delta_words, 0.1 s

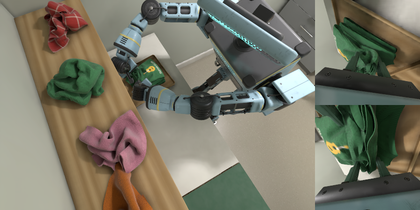R -144 964 580, 26 89 36, -73 43 -54, 47. L -80 965 490, 4 79 62, -73 45 -52, 47. Base. Camera 1044, 0 94 35, 100 0 0

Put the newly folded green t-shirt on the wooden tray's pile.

R left 5 up 7 near 4 tipleft 1 L left 5 up 7 near 4 tipnear 1 tipleft 1 B500500500
